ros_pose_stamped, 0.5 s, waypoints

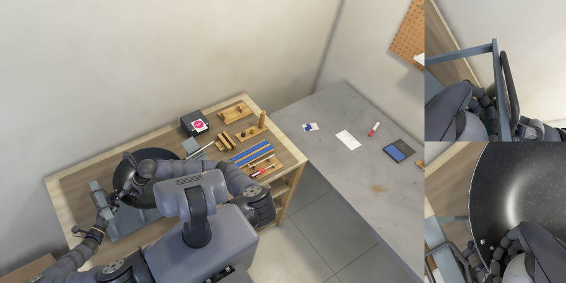R 511 114 178, -10 86 -49, 47 -39 -79, 0, tips 17 37 106, 19 55 108, 6 43 68, -10 41 60, -22 40 55. L 513 117 176, 2 -92 38, -96 8 25, 0, tips 18 -37 106, 19 -54 108, 7 -44 67, -10 -41 60, -22 -40 54. Base. Camera -295 183 1478, 52 -34 -78, -52 -85 2
right_pose: {position: {x: 0.5107, y: 0.1140, z: 0.1781}, orientation: {x: -0.831, y: -0.237, z: -0.080, w: 0.497}}
right_gripper: {position: 0.0000}
right_thumb: {thumb_x: 0.0171, thumb_y: 0.0367, thumb_z: 0.1059}
right_index: {index_x: 0.0188, index_y: 0.0547, index_z: 0.1077}
right_middle: {middle_x: 0.0064, middle_y: 0.0434, middle_z: 0.0680}
right_ring: {ring_x: -0.0099, ring_y: 0.0406, ring_z: 0.0603}
right_little: {little_x: -0.0215, little_y: 0.0404, little_z: 0.0547}
left_pose: {position: {x: 0.5132, y: 0.1172, z: 0.1758}, orientation: {x: 0.448, y: -0.330, z: 0.509, w: 0.657}}
left_gripper: {position: 0.0000}
left_thumb: {thumb_x: 0.0179, thumb_y: -0.0370, thumb_z: 0.1063}
left_index: {index_x: 0.0188, index_y: -0.0544, index_z: 0.1076}
left_middle: {middle_x: 0.0068, middle_y: -0.0437, middle_z: 0.0674}
left_ring: {ring_x: -0.0096, ring_y: -0.0414, ring_z: 0.0595}
left_little: {little_x: -0.0218, little_y: -0.0400, little_z: 0.0542}
base: {forward: 0.0000, left: 0.0000, turn_left: 0.000}

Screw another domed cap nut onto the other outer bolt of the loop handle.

right_pose: {position: {x: 0.5088, y: 0.1159, z: 0.1795}, orientation: {x: -0.863, y: 0.047, z: 0.097, w: 0.494}}
right_thumb: {thumb_x: 0.0175, thumb_y: 0.0396, thumb_z: 0.1046}
right_index: {index_x: 0.0192, index_y: 0.0510, index_z: 0.1063}
right_middle: {middle_x: 0.0064, middle_y: 0.0433, middle_z: 0.0680}
right_ring: {ring_x: -0.0100, ring_y: 0.0406, ring_z: 0.0601}
right_little: {little_x: -0.0211, little_y: 0.0397, little_z: 0.0551}
left_pose: {position: {x: 0.5131, y: 0.1170, z: 0.1761}, orientation: {x: 0.448, y: -0.330, z: 0.509, w: 0.657}}
left_gripper: {position: 0.0001}
left_thumb: {thumb_x: 0.0182, thumb_y: -0.0401, thumb_z: 0.1045}
left_index: {index_x: 0.0188, index_y: -0.0524, index_z: 0.1068}
left_middle: {middle_x: 0.0068, middle_y: -0.0438, middle_z: 0.0672}
left_ring: {ring_x: -0.0097, ring_y: -0.0415, ring_z: 0.0592}
left_little: {little_x: -0.0215, little_y: -0.0400, little_z: 0.0542}
